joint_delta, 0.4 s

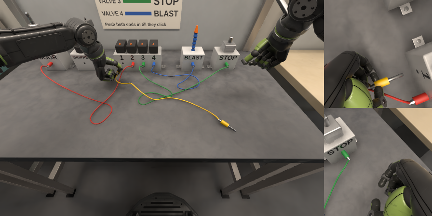R joints 97 57 -71 98 76 -102 108, 525 -299 130, 14 44 -88, 45 -83 -34, 12, tips 17 27 107, 18 67 108, 7 43 74, -10 40 66, -22 39 59. L joints 109 39 -111 81 100 -68 143, 609 186 37, 34 -66 -67, 1 -71 71, 2, tips 18 -35 105, 18 -59 107, 7 -45 62, -10 -43 55, -22 -42 51. Torso joints 306. Base. Head 0 49. Camera 101 -1 392, 65 0 -76, 0 -100 0

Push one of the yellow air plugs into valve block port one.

R500500500500500500500501t500500500i500500499m500500499r500500499l500500500 L498487499480507500491498t501493496i501506497m500501500r500500500l501500500 B500500500 E500500
